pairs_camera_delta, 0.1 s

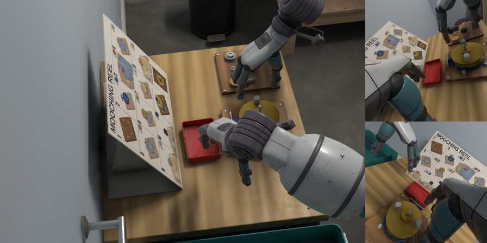R 197 -94 1607, 5 67 74, -95 26 -17, 57, tips 21 11 155, 31 109 157, 7 67 136. L 110 91 1473, 7 64 76, 55 61 -56, 119, tips 21 14 152, 30 -129 154, 5 -130 154. Camera 1311, -6 -64 -76

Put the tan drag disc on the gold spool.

R: grip=+24 thumb thumb_x=+1 thumb_y=-23 thumb_z=-3 index index_x=-7 index_y=+20 index_z=-4 middle middle_x=+1 middle_y=-14 middle_z=-39 | L: position x=+0 y=+0 z=+0 thumb thumb_x=+1 thumb_y=+0 thumb_z=+0 index index_x=+0 index_y=+0 index_z=+0 middle middle_x=+0 middle_y=+0 middle_z=+0
